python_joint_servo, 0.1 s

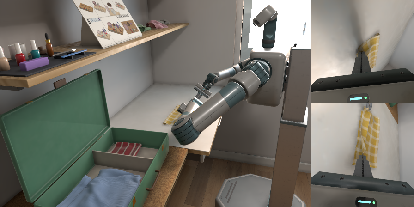R joints 50 55 -73 125 -132 44 -36, 551 -119 28, 42 59 -69, 80 12 59, 2. L joints 49 56 -80 138 21 -58 -1, 512 139 28, 57 -44 -69, 80 12 58, 2. Torso joints 685. Base. Camera -114 1412 738, 50 -78 -38, -85 -52 -7
right.servo_j([0.868, 0.953, -1.281, 2.186, -2.297, 0.772, -0.625])
right.gripper.move(0.002)
left.servo_j([0.851, 0.979, -1.400, 2.403, 0.371, -1.006, -0.022])
left.gripper.move(0.002)
torso.move(0.685)
base.move(0.000, 0.000, 0.000)

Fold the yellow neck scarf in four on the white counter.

right.servo_j([0.848, 0.961, -1.276, 2.197, -2.336, 0.761, -0.618])
right.gripper.move(0.000)
left.servo_j([0.830, 0.982, -1.401, 2.412, 0.323, -1.011, -0.017])
left.gripper.move(0.000)
